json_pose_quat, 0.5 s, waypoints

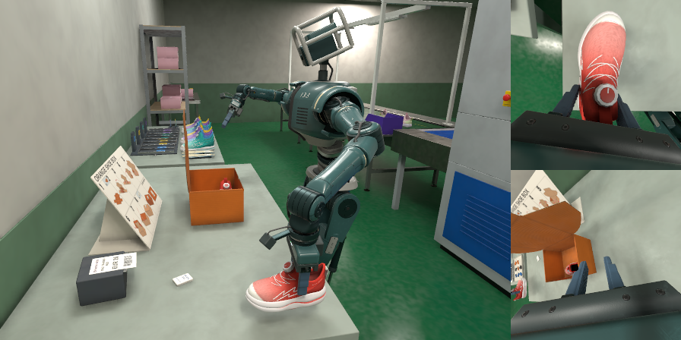R 399 -328 308, 53 35 -77, 0 -91 -41, 30. L 332 680 110, -2 -16 -99, -8 -98 16, 59. Base. Camera 563 1316 587, -18 -94 -30, -98 19 1
{"right": {"position": [0.399, -0.328, 0.308], "rotation": [0.204, -0.939, 0.058, -0.272], "gripper": 0.030}, "left": {"position": [0.332, 0.680, 0.110], "rotation": [0.081, 0.996, -0.038, -0.008], "gripper": 0.059}, "base": [0.000, 0.000, 0.000]}

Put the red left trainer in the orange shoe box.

{"left": {"position": [0.333, 0.677, 0.204], "rotation": [0.081, 0.996, -0.034, -0.008], "gripper": 0.050}}
